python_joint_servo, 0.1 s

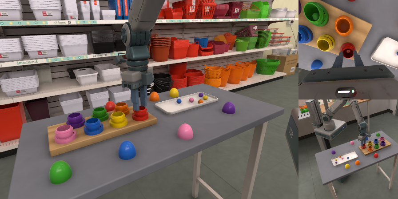R joints -21 47 -39 99 38 48 -29, 590 -60 69, 0 0 -100, -11 -99 0, 32. Torso joints 536. Base. Camera 291 424 304, 44 -82 -36, -89 -46 -4
arm.servo_j([-0.364, 0.819, -0.674, 1.725, 0.659, 0.835, -0.504])
arm.gripper.move(0.032)
torso.move(0.536)
base.move(0.000, 0.000, 0.000)

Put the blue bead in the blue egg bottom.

arm.servo_j([-0.366, 0.807, -0.682, 1.725, 0.649, 0.845, -0.501])
